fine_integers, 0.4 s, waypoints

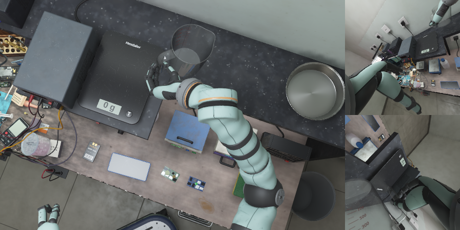R 581 -373 1355, 89 -18 -42, 3 94 -34, 5, tips 15 29 105, 18 49 105, 4 45 105. L 338 -61 1447, 0 0 -100, -100 0 0, 81, tips 13 10 103, 18 -89 104, 3 -89 105. Camera 340 -292 2208, 15 -7 -99, -43 -90 0
58077,-37281,135531,-1909,20177,-3733,513,1460,2903,10475,1828,4866,10549,406,4486,10473,33843,-6133,144669,-22218,22202,51,8060,1269,1026,10333,1784,-8897,10428,340,-8946,10526

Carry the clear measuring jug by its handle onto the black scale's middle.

58464,-29707,135466,-4871,19572,-1846,0,1037,4300,9976,1736,3836,10154,410,4361,10441,33850,-6052,144673,-22221,22208,20,8060,1269,1026,10333,1784,-8897,10428,340,-8946,10526
